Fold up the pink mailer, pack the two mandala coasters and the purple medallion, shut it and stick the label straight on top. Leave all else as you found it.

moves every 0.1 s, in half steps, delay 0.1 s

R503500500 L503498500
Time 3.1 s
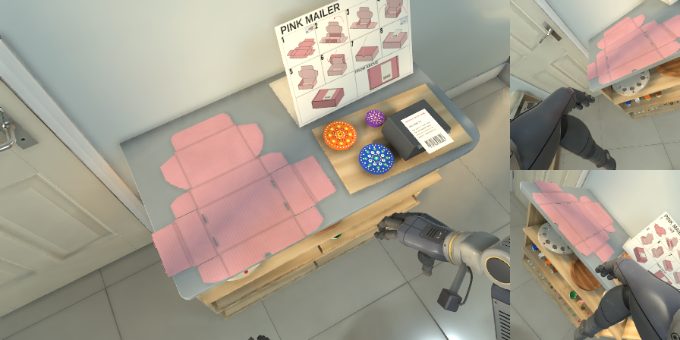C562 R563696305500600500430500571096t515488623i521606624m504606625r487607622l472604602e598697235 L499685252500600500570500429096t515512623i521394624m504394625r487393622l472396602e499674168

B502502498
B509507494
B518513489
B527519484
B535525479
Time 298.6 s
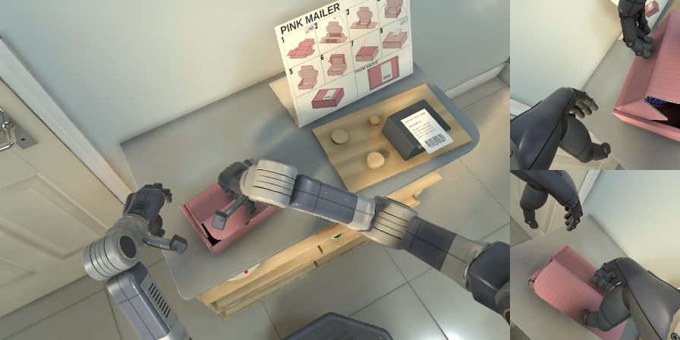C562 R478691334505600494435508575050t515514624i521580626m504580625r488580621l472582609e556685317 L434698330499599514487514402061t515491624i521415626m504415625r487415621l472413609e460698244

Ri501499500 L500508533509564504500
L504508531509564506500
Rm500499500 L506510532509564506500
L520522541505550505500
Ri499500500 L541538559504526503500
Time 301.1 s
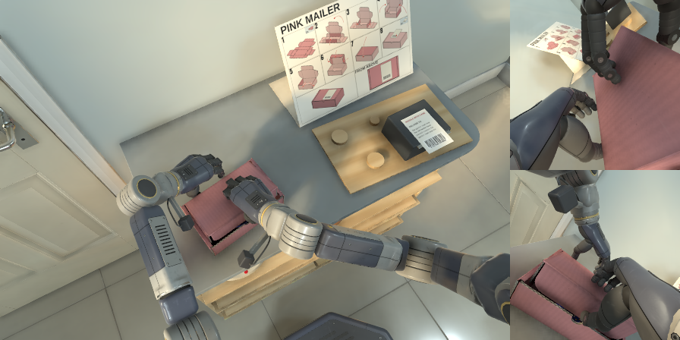C562 R477705336478594526439466571053t515512624i521580626m504581625r488575622l472576609e575703302 L455716356506598521428519433059t515489624i521415626m504415625r487415621l472413609e459688262

Rt500505500m500496499
R505504497t500502500i500499500m500499500
R507504493502500502500t500499500i500501500m500501500r500501500l500501500 Lt501501500
R510504490504500503500t500498500i500502500m500502500r500502500l500502500 Lt500501500
R511504488t500497500i500503500m500503500r500503500l500504500
R511504488502502502500t500496500i500504500m500504500r500504500l500505500
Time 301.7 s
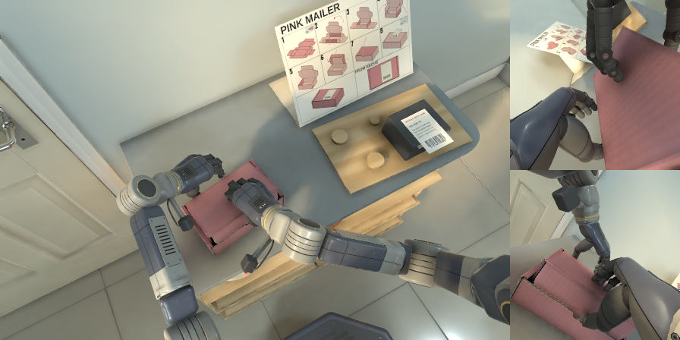C562 R478706335476593527439464571058t515510624i521583626m504583626r488577622l472578609e576704300 L455716356506598521428519433060t516490624i521415626m504415625r487415621l472413609e459688261

R510504490t500492500i500509500m500509500r500514500l501513499
R510510490491500492500i500509500m500508500r500516499
R508518491479500482500t500496500i500507499m500506499r500513499
R505524495476500479500t500499500r500503500l500501500e473478535
R502524498477500481500i500500499r500498500l499501500
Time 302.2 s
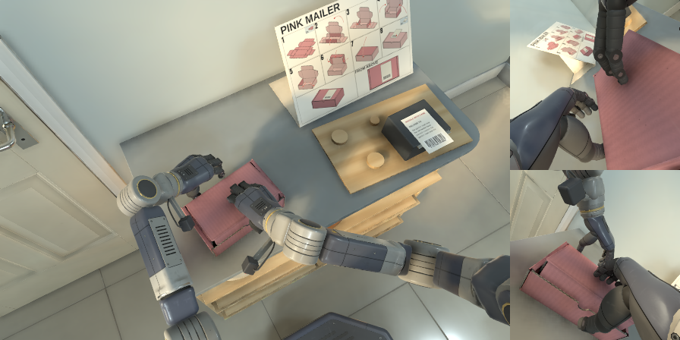C562 R480708332483597519437474574078t515502624i521595625m504595625r487596621l473592608e576704300 L455716356506598521428519433060t516491624i521415626m504415625r487415621l472413609e459688261

R502518498484500487500i500498500m500498500r500496500l499501500
R502504498i500497501m500498501r500498500 L500492498
R506464501m500496501l500501500 L494458499e482482507
R513424507 L484422497
R537418528502500502500i500499500 L471416472499502506500
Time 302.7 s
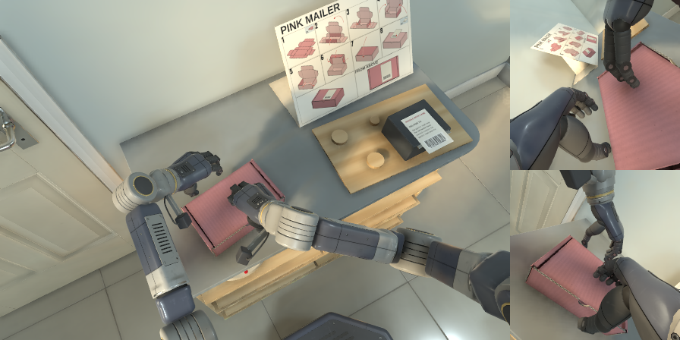C562 R481706332491599511436486575075t515502624i521592626m504593625r488592621l472593608e572700305 L454710356506598521428519433060t516491624i521415626m504415625r487415621l472413609e457687262

R564440547505500505500m500499500 L459430441498504512500
R582460561507500505500 L451452417497506516500
R589472567507500505500 L445470405498508520500
R588476569505500505500 L447482408498508520500
R586476568505500505500e549506498 L455488420497506516500
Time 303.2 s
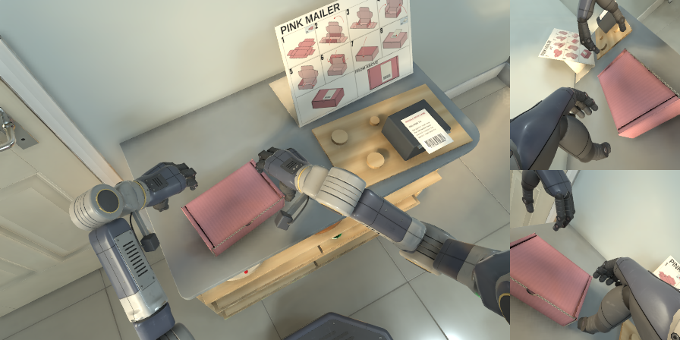C562 R500692347486598515437479574074t515502624i521591626m504592625r488592621l472592608e579701308 L440695337493598521423508436060t516491624i521415626m504415625r487415621l472413609e450685255

R581478563507500504500 L473494450496504509500
R571480553505500503500 L491498482
R545488531504500503500
R516496511
R502498500
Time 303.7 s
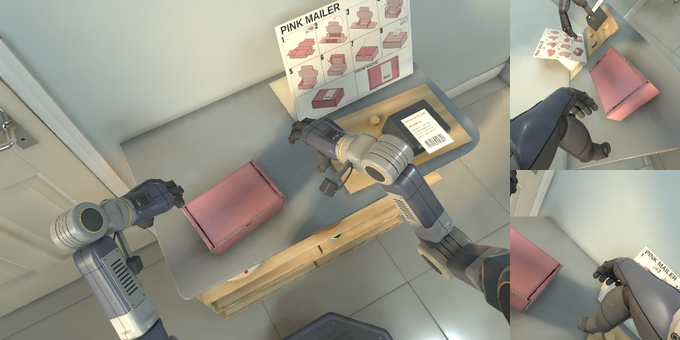C562 R517688361483596520437474573074t515502624i521591626m504592625r488592621l472592608e589702306 L435694329488597519422503438060t516491624i521415626m504415625r487415621l472413609e448686250

hold
hold
hold
R543500500504504503500t500507500i500493500m500492500r500492500l500492501 L503498496t499492500i500507500m500508500r500508500l500507500
R586502501509506506500t500512500i500489500m500488500r500488500l500488501 L503498495t499487500i500511500m500512500r500512500l500512500
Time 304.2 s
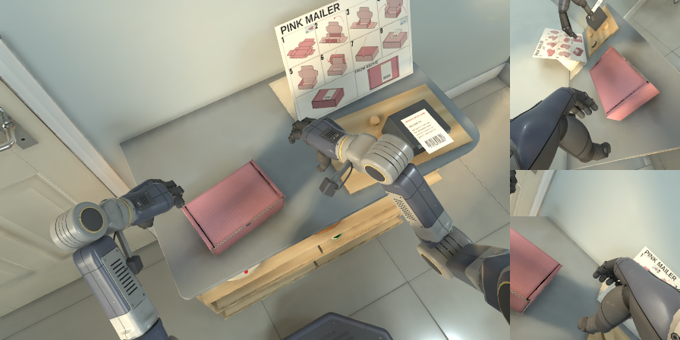C562 R518688361483596520437473573074t515502624i521591625m504591625r488592621l472592608e589702306 L435694329488598519421503438060t515491624i521416626m504416625r487415621l472413609e448686250

R610502500511508508500t500511500i500489500m500488500r500488500l500489500 L505498493t500488500i500512500m500512500r500512500l500511500
R616500499513508509500t500511500i500489500m500488500r500488500 L507498493t500499500i500501500m500501500r500506500
R618502501513510509500t500510500i500489500m500490500r500490500l500494499 L507500493t501496499i500503499m500501499r500504500l500504500
R616502503513510507500t500509500i500495500m500495500r500495500l500496500 L505500493t500498500i500504500m500504500
R616502503511508506500t500503500i500496500m500497500r500497500l500496500 L505500493i500505500
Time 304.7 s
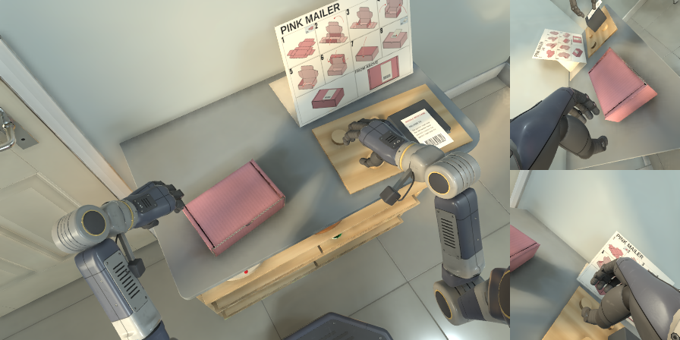C562 R548688362477592532446460575038t515520625i521573626m504572625r488573622l473576609e594710283 L436694327488597519421503438037t515479624i521427625m504426625r487429621l472427610e448687249

R618502501511508506500t500499500m500499500 L505500493t500501500i500499500m500499500
R618504501513510509500t500504499i500495499m500498500 L505500493t500495499i500503499m500501499
R618504503513510509500t500502500i500499500m500499500 L503498495t500498500i500501500m500501500
R618502503511508506500t500504500i500498500 Lt500498500i500502500
R616504501511508506500t500499500i500502500 Lt500495500i500503500m500502500
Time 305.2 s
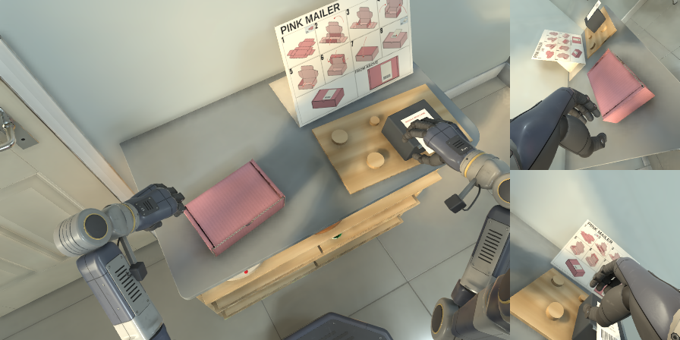C562 R580689363474585545456448573031t515524624i521569625m504570625r488571622l473573609e590711270 L437694326488597519422503438030t515475624i521431625m504430625r487430621l472428609e449688248

R614512500513510509500t500499500 Lt500502500i500499500m501500500
R606524501513510509500 Lt500501501i500499500
R573548500509506506500 Lm500499500
R539564500
R515546499
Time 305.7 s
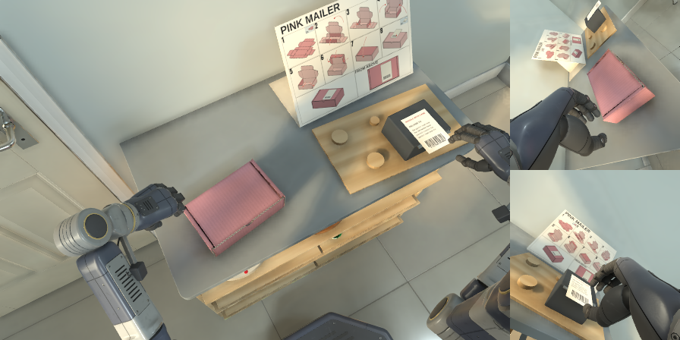C562 R606696364472578555465438570032t515523624i521570625m504570625r488571622l473573609e589711271 L437694326488597519421502438030t515475625i521431625m504431625r487430621l472428609e449688248

hold
hold
hold
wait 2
R500500500
hold
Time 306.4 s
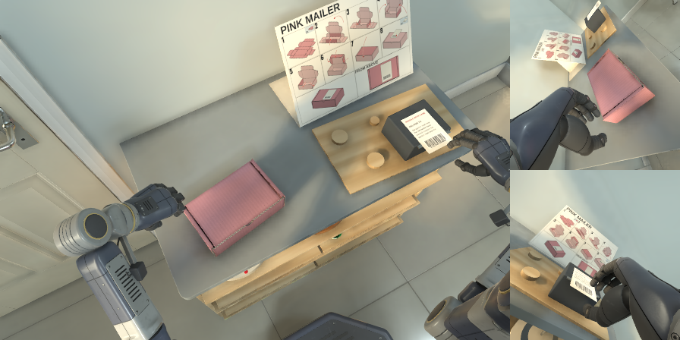C562 R607700364472579555465438570032t515523624i521570625m504570625r488571622l473573609e588711269 L437694326488597519421502438030t515475625i521431625m504430625r487430621l472428609e449688248

hold
R500498498
hold
R498502502
R489518522
R479532545
R478528549
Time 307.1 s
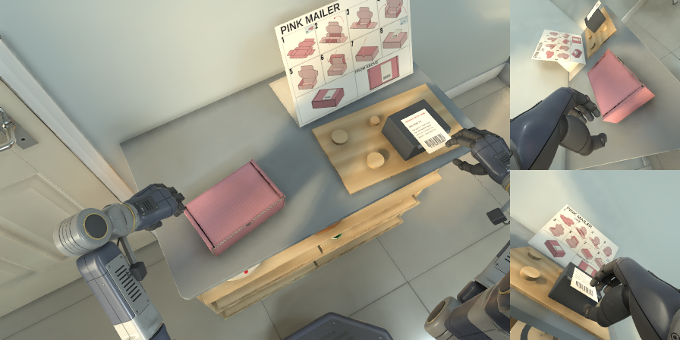C562 R606702367472579555465438570032t515523624i521570625m504570625r488571622l473573609e588711269 L437694326488597519421503438030t515475625i521431625m504430625r487430621l472428609e449688248

R480518539
R490506520
R497500505
hold
hold
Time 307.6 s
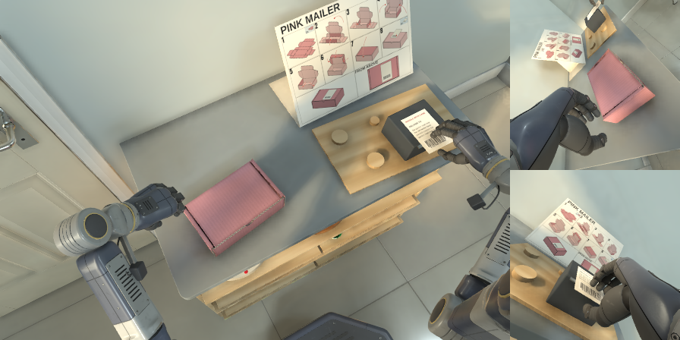C562 R602707375472579555465438570032t515523624i521570625m504570625r488571622l473573609e590711271 L437694326488597519421502438030t515475625i521431625m504430625r487430621l472428609e449688248

Rt500504500i500497500m500496500r500496500l500496500
R502498498t500505500i500496500m500495500r500495500l500495500
R500496500i500496500m500495500r500495500l500495500
R500494500t500504500i500496500m500495500r500495500l500495500
Rt500504500i500496500m500495500r500495500l500495500
R500496500t500504500i500496500m500495500r500495500l500495500
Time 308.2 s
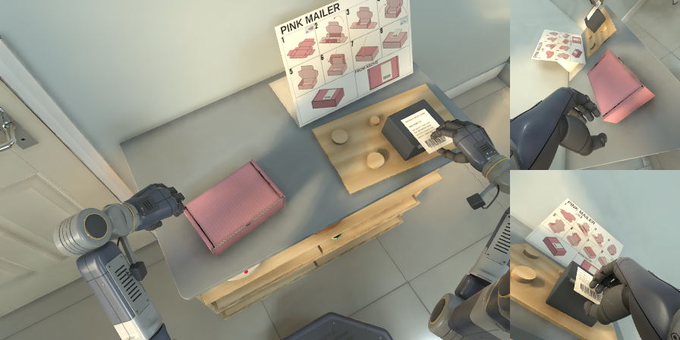C562 R601706376472579555465438570021t515528624i521566625m504564625r488565622l472567609e590711271 L437694326488598519422502438030t515475625i521431625m504430625r487430621l472428609e449688248

R500496502t500504500i500496500m500495500r500495500l500495500
R500496502t500504500i500496500m500495500r500495500l500495500
R500494500t500504500i500496500m500495500r500495500l500495500
R500494500t500505500i500496500m500500499r500495500l500495500
R500496500t500505500i500495500m500501499r500495500l500495500
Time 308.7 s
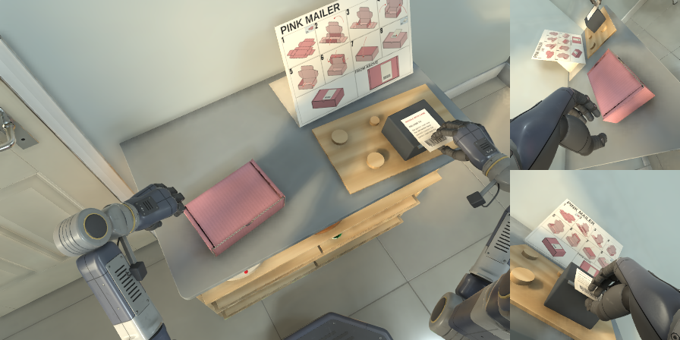C562 R601705376472579555465438570009t515534624i521559625m504557626r488557622l472559609e590711272 L437694326488597519422502438030t515475625i521431625m504430625r487430621l472428609e449688248

R500496500t500505500i500495500r500496500l500496500
R500496500i500495500r500499500
Rt500506498i500497499m500499500r500498499
Rt502519492i499491496m500496498r501496498
Rt504529485i499485492m500492497r501495498
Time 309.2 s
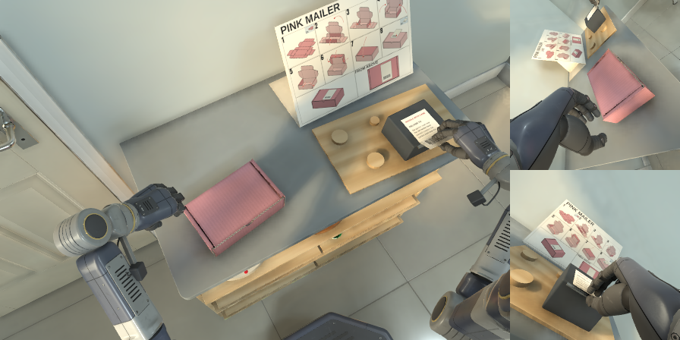C562 R601704377472579555465438570002t515539625i521555626m504558625r487553622l472553609e591711272 L437694326488597519421503438030t515475625i521431625m504430625r487430621l472428609e449688248

Rt504529484i499482491m500493496r501494497
Ri499481491m501493497r501493497
hold
Rt504527486
R500498498
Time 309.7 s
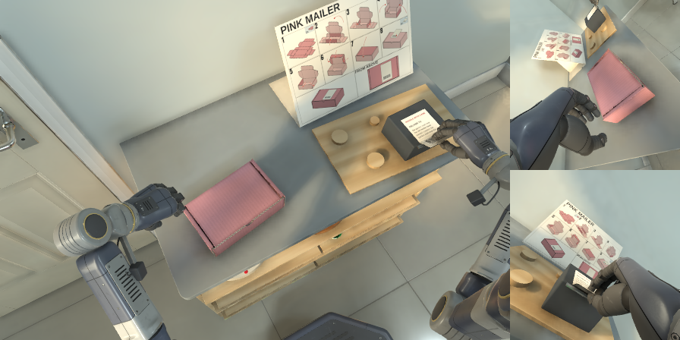C562 R601704377472578555465438570000t516544623i522554625m505555624r488553622l472553609e591711272 L437694326488598519422502438030t515475625i521431625m504430625r487430621l472428609e449688248

R497482504
R494462511498500500500
R491446516496500499500
R490438518495500497500r499500500e538494542
R488426518489500494500e550488557
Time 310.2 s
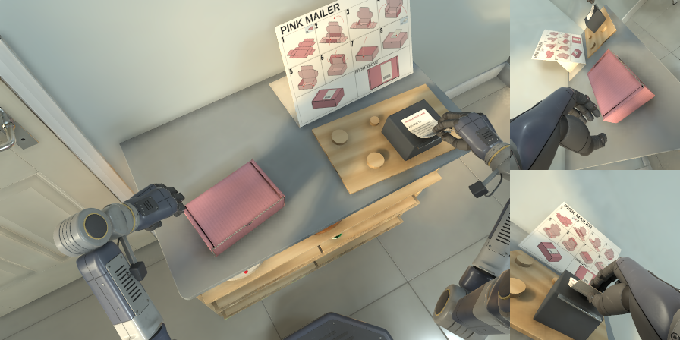C562 R600697380472579554465439571000t516545622i522554625m505555624r488547619l472553609e594710277 L437694326488597519421502438030t515475625i521431625m504430625r487430621l472428609e449688248

R481422515485500493500t503524487m500492496r500500501
R451434500487498493500
R424454483491498496500
R405476467496496497500r500502500 L501500496
R396494459500494500500
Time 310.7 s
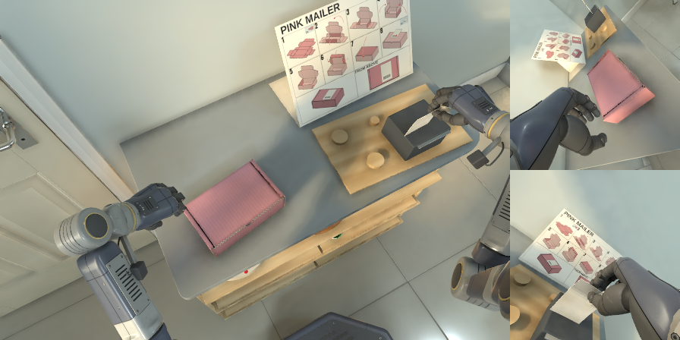C562 R589680381477586545461450577000t516545622i522554625m505556624r488547620l472553609e603707290 L437694326488597519421502438030t515475625i521431625m504430625r487430621l472428609e449688248

R395502454
R393504454500496500500i497480490m500491495r500499500
R393504454500494500500
R394504456500494500500
R394504456500494500500
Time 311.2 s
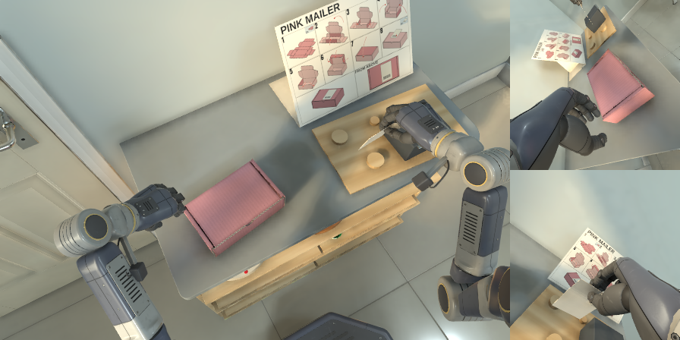C562 R559680369475587543457450575000t516545622i523554625m505556624r488548620l472553609e595710282 L437694326488597519422502438030t515475625i521431625m504430625r487430621l472428609e449688248

R395502454500494502500
R395504454500494502500
R395504454
R394504456500496500500e493494537
R394504456500494500500
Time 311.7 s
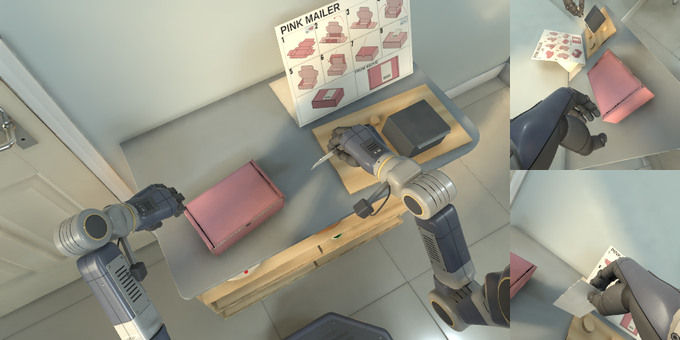C562 R530681357473587542454450573000t516545622i523554625m505556624r488548620l472553609e592710282 L437694326488597519422502438030t515475625i521431625m504430625r487430621l472428609e449688248

R396502457t503523488
R397502455500496500500
R395502454502494500500
R394504456500494502500
R400504458500494502500
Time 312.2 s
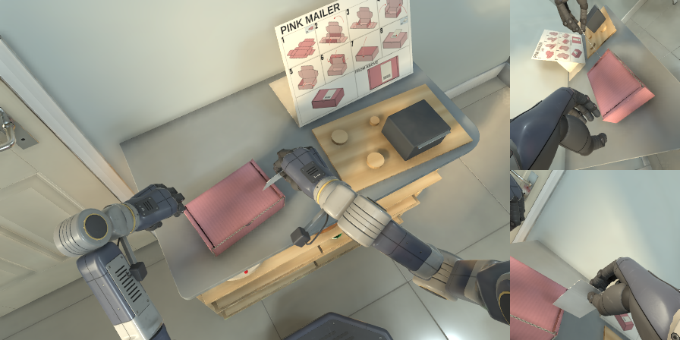C562 R500682345471587541450450571000t516545622i523554625m505556624r488548620l472553609e583706296 L437694326488597519422502438030t515475625i521431625m504430625r487430621l472428609e449688248

R414502462
R450500476
R485498491
hold
hold
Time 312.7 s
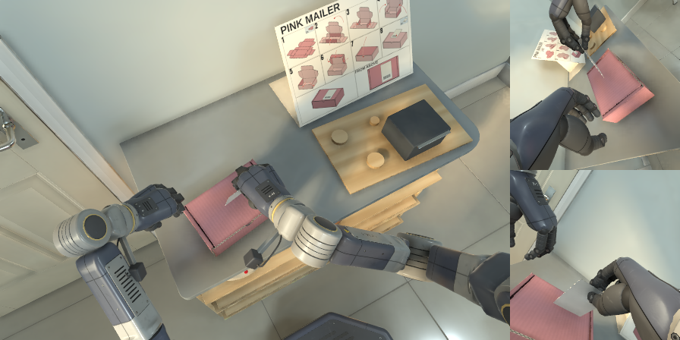C562 R481683337470586540449450570000t516545622i523554625m505556624r488548620l472553609e572701303 L437694326488598519422503438030t515475625i521431625m504430625r487430621l472428609e449688248

hold
Rt504522489i497480490m500490495
hold
R504500501
hold
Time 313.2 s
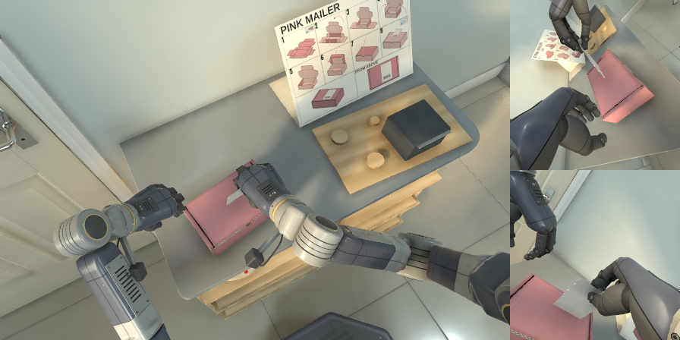C562 R481683338470586540449450570000t516545622i520554625m505555624r488548620l472553609e572701303 L437694326488598519422503438030t515475625i521431625m504430625r487430621l472428609e449688248

hold
hold
R486504520e494490519 L511500508
R469508543 L521502518498498500500
R463508554 L529504530496498499500
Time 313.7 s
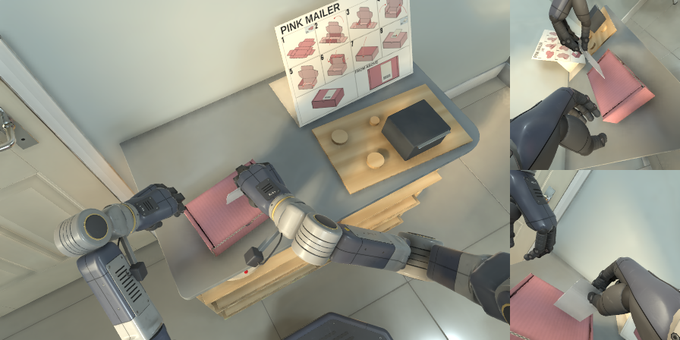C562 R480684339470586540449450569000t516545622i519554625m505554624r488548620l472553609e572701305 L438694326488597519422503438030t515475625i521431625m504430625r487430621l472428609e449688249

R466508548 L535504538496500497500
R480516527 L539506538496500497500
R499522504 L540506536496500499500
R513524484 L538506536496500499500
R524522470 L538504536496500497500
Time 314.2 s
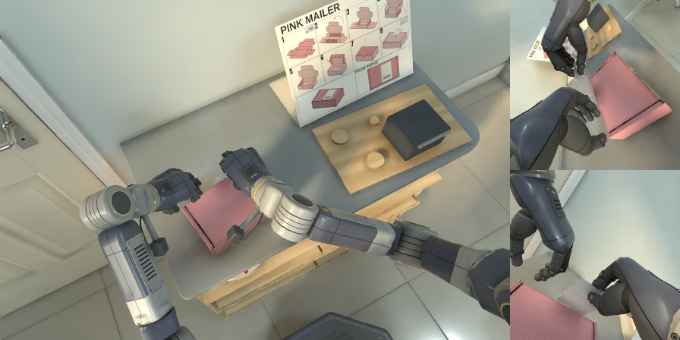C562 R473688349470587540449450570000t516545622i519554625m505554624r488548620l472553609e570698308 L447696336490598515422501437030t515475625i521431625m504430625r487430621l472428609e451687255

R527524465 L531504531496500497500
R527526465 L524504521
R525530468 L514500511
R520538473t503521489m500491494
R515542478 L500498498
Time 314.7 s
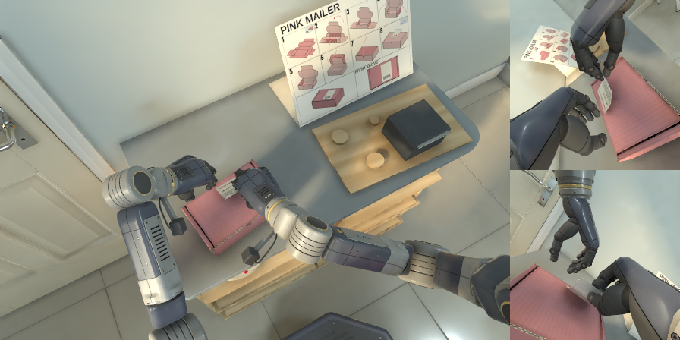C562 R480696341469586540449450570000t516545622i519554625m505554624r488548620l472553609e577705299 L454698344492599512422501437030t515475625i521431625m504430625r487430621l472428609e453685260

R511538486
R507524493
hold
hold
hold
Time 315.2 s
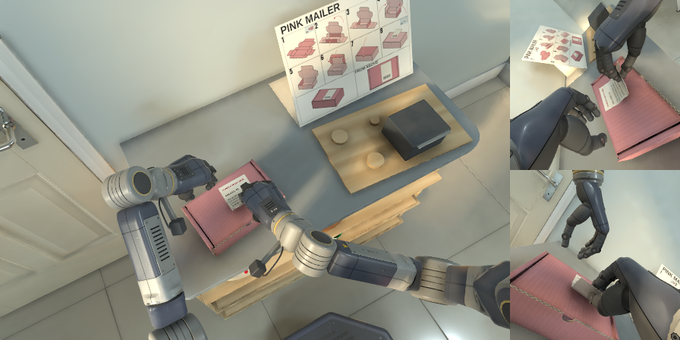C562 R482704338470586540449450570000t516545622i519554625m505554623r488548620l472553609e582708292 L454698344492599512422501437030t515475625i521431625m504430625r487430621l472428609e453685260

R501498504500488498500
R500498508500480498500t503521490i500479489
R503498507500486500500
R502498502500496502500
hold
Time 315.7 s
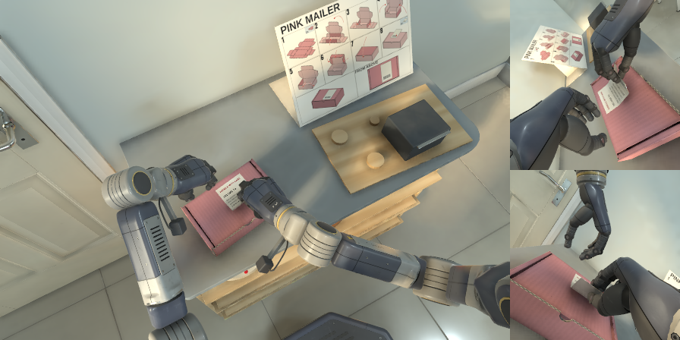C562 R482703339467587537442450564000t516544622i522554625m505554623r488548620l472553609e584708292 L454698344492599512422501437030t515475625i521431625m504430625r487430621l472428609e453685260

Ri497481490m499491495
hold
hold
R500500498500502500500
R498500498500506500500
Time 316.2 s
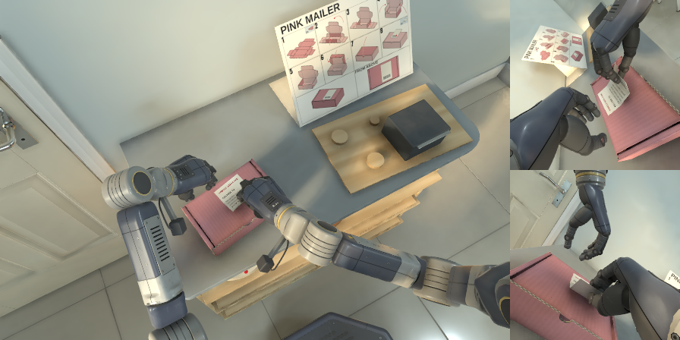C562 R481703339466587537442450564000t516544623i522553625m503554623r488548620l472553609e584708292 L454698344492599512422501437030t515475625i521431625m504430625r487430621l472428609e453685260

R497498495500506500500
R497498495500506500500
R498500498500506500500
R498498498500506500500
R498498498
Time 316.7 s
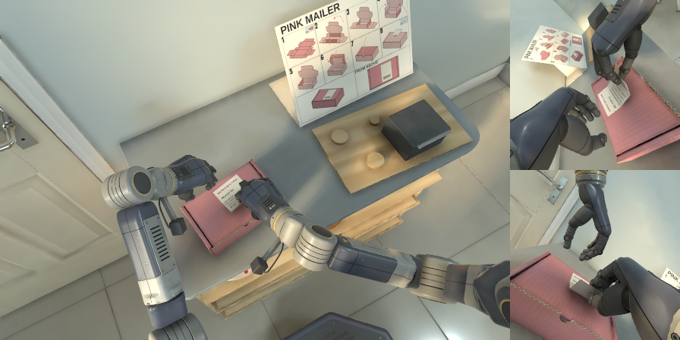C562 R480704338468587539446450567000t516544623i523553625m503554623r488548620l472553609e582707293 L454698344492599512422501437030t515475625i521431625m504430625r487430621l472428609e453685260

hold
hold
hold
R502498498500502500500 L532506525493498496500
R500498498500504500500 L559518551485498493500
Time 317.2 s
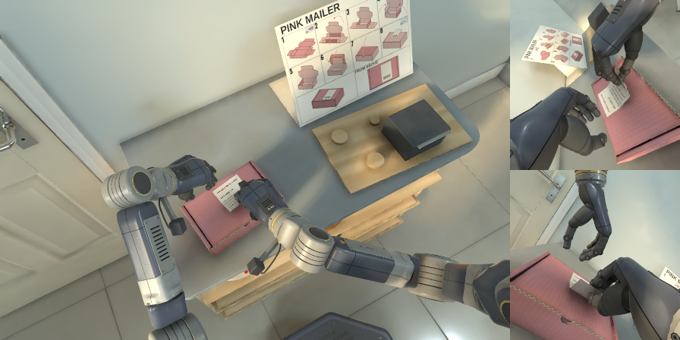C562 R480703338469587539447450568000t517544623i523553625m503554623r488548620l472553609e581707293 L454698344492599512422501437030t515475625i521431625m504430625r487430621l472428609e453685260

R500500498500506500500 L565534552485500493500e518476544
R500500498t501522490i497480490 L555544540489500496500
R500500498500502500500 L533536521
R500498498 L511522504
L503516496
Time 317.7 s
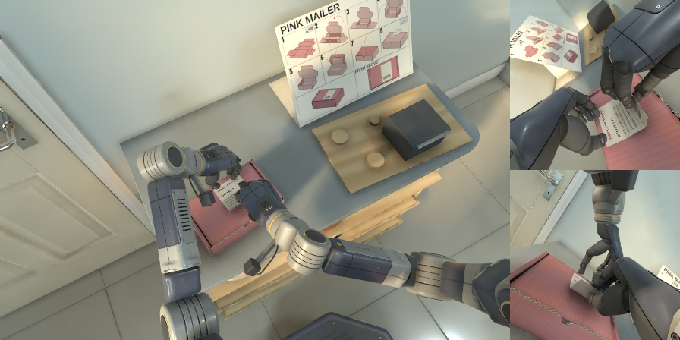C562 R480704338471587540449450570000t516544623i521553625m503554623r488548620l472553609e580707294 L467707354496600501423498437030t515475625i521431625m504430625r487430621l472428609e458681269

L500514498
L500510498
hold
Li500499501
Lt500500499
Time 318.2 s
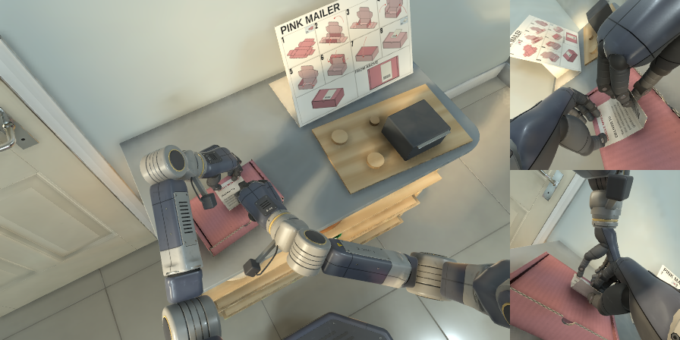C562 R480703338471587540449450570000t516544623i520554625m503554623r488548620l472553609e579707294 L468708354497600502423498437030t515475625i521431625m504430625r487430621l472428609e458682269

Rt501516493i499484493m501493497
Rt500506498i500494498m500498499
Rt500499500i501501500m500501500r500501500l500501500 Li500498501
Rt501498500i502502500m500502500r500503500l500503500 Lt500500501i500497501
Rt500497500i501503500m500503500r500504500l500504500
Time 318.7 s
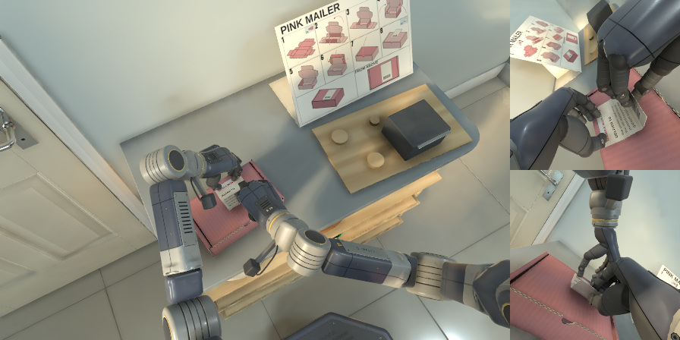C562 R480703338471587540449450570000t515543623i520555625m503555623r488548620l472554609e579707294 L468708354497600502423499437029t515475624i521432625m504430625r487430621l472428609e458682269

Rt500496500i501504500m500504500r500505500l500505500
Rt500484500i501512500m500513501r500517501l500515500 Li499496501
Rt500475500i500517500m500515501r500522501l499514501
Rt500474500m501513502l500514500
Rt499479499i500507500r500509500l501509499 Lt500501499i500496500
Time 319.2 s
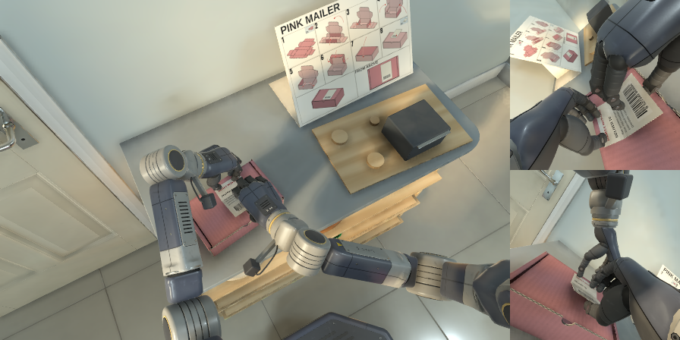C562 R480704338471587540449450570030t516525624i520570625m503570624r488569621l472570610e579707294 L468708354497600502422499437029t515475625i521432625m504430625r487430621l472428609e458682269

Rt499490500l501505499
Rt499504501m500501500 Li500496501
Rt500508501 Li500496501
Rt500507501
Lt500500501
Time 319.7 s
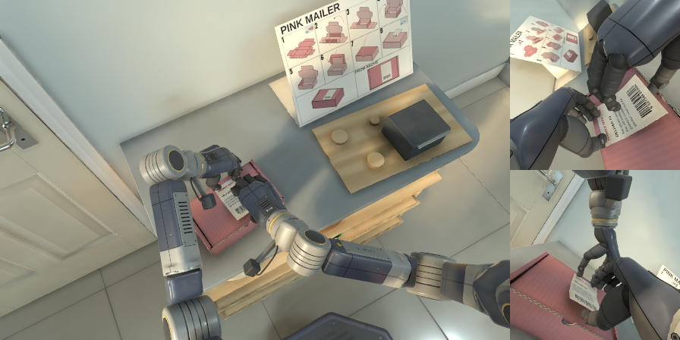C562 R480703338471587540449450570042t515517624i520574625m504574625r488574621l473577609e579707294 L468708354497600502422499437030t515476624i521431625m504430625r487430621l472428609e458682269

Rt500502500
hold
Li500495501
R502500498
R508498491
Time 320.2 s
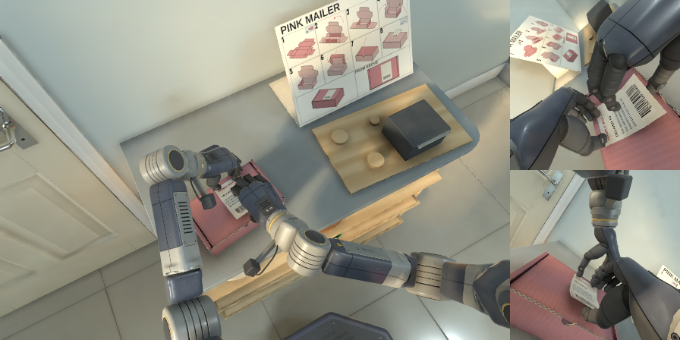C562 R480703338471587540449450570039t515519624i520574625m504574625r488574621l473577609e579707294 L467708354497600502423499437030t515476625i521431625m504430625r487430621l472428609e458682269

R511498484
R514498482
R517496485 Lt499500499
R529494506
R541492529 Li500496502
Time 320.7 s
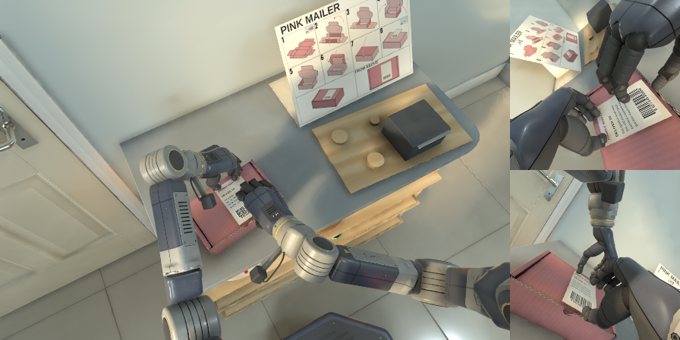C562 R484703335471587540449450570039t515519624i520574625m504574625r488574621l473577609e582708291 L467708354497600502422499437030t515476624i521431625m504430625r487430621l472428609e458682269

R545494550e527504485
R542498564e524502493
R528508565e514500503 L500512498t500500501
R509516555
R502516531
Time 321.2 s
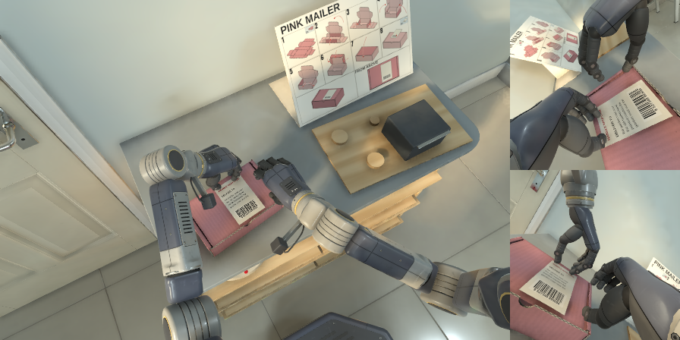C562 R493703350471587540449450570039t515519624i520574625m504574625r488574621l473577609e587709288 L468708354497600502423499437030t515476624i521432626m504430625r487430621l472428609e458681269

R500514508 Li501494500
R500514500
R500512500 L503512495
R502510500 L514512482502500502500
L525512468505500505500i500495501
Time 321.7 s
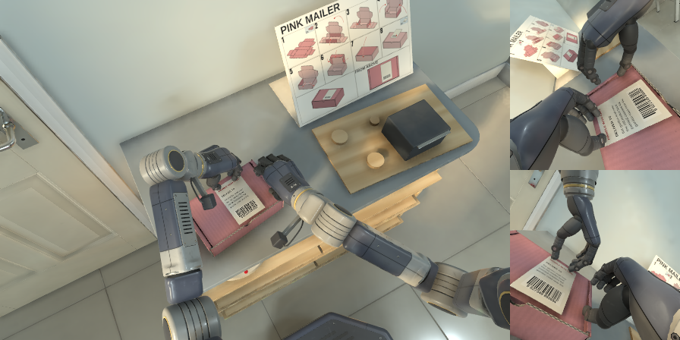C562 R493706352471587540449450570038t515521624i520574625m504574625r488574621l473577609e588709288 L468708354497600503423499437030t514475625i521430625m504430625r487430621l472428609e458682268

Rt500498501 L528512461507500505500t502500500
Rt500497501 L531512459507502505500
Rt500496501 L531512459507502505500i501499501
L531512459505502505500t501501500
Rt499495501 L531514459505502505500i501501501
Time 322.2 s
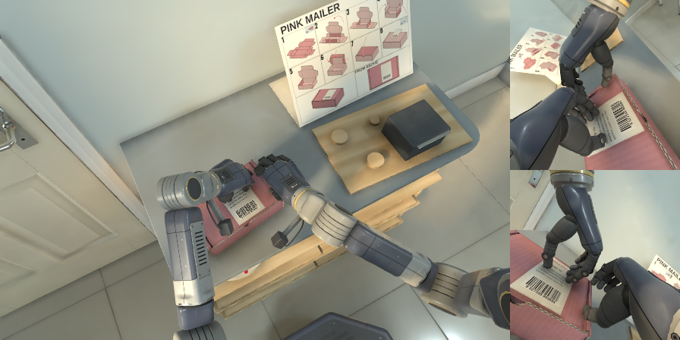C562 R493706352471587540449450570037t515521624i520574625m504574625r488574621l473577609e588709288 L475708345493599512423502437032t515475624i520427626m504430625r487430621l472428609e461692259

L530512461507500505500t501501500i501501500
L530512461505500505500i501501500
R500504500t499494500 L526506462505502505500i501501500
R502476500 L510474469503500505500t502500500i501501500
R510446502 L487442475502496502500
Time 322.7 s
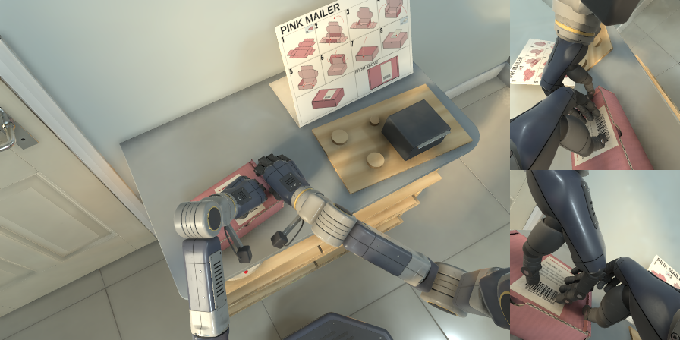C562 R493706352471587540449451571039t515520624i520574625m504574625r488574621l473577609e588709288 L482708336488597519422503437031t515476624i521429626m504430625r487430621l472428609e467700249

R538430505t500499500 L452438464504490501500i500501499
R566436509t500502500 L427456445506484501500t499500500
R586446511t500503500 L417468434508480502500
R593456513 L413472434508480502500
R585466513 L411474435508480502500
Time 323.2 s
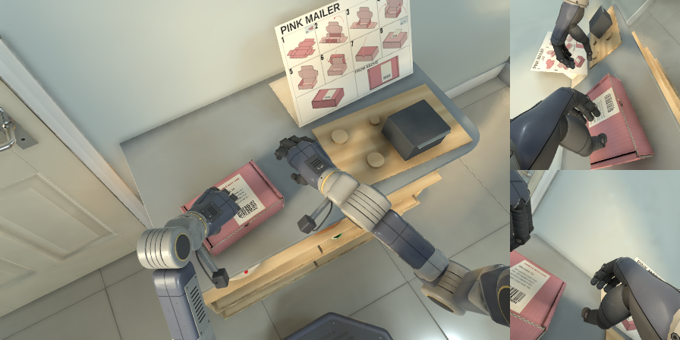C562 R508689355471587540449450570041t515518624i520574625m504574625r488574621l473577609e589709289 L465695323484596523431506428031t515476624i521431625m504430625r487430621l472428609e464700244

R569472512t500501500 L413476438508480502500
R541484508 L420478441508482502500
L433480450506486501500
R502500498 L461488470502492500500
L488496489500496500500
